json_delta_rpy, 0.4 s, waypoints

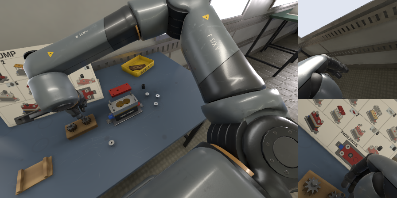R 481 61 911, -1 0 -100, 100 -1 -1, 17, tips 17 30 124, 25 63 125, 6 63 125, -13 40 67. L 312 566 1011, 0 1 -100, -70 -71 -1, 96, tips 17 13 122, 29 -106 123, 6 -107 125, -18 -107 121. Base. Camera 117 -41 1285, 57 -35 -74, -52 -85 0

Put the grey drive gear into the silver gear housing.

{"right": {"position": {"x": 0.1, "y": 0.4, "z": -28.3}, "grip": 0.14, "thumb": {"thumb_x": 0.0, "thumb_y": 3.6, "thumb_z": 0.1}, "index": {"index_x": 0.0, "index_y": -2.8, "index_z": 0.0}, "middle": {"middle_x": 0.0, "middle_y": -3.5, "middle_z": -0.1}, "ring": {"ring_x": -0.2, "ring_y": -0.1, "ring_z": 0.2}}, "left": {"position": {"x": 0.1, "y": -0.1, "z": 0.0}, "rotation": {"roll": 0.1, "pitch": 0.1, "yaw": 0.0}}, "base": {"forward": 0.0, "left": 0.1, "turn_left": 0.0}}
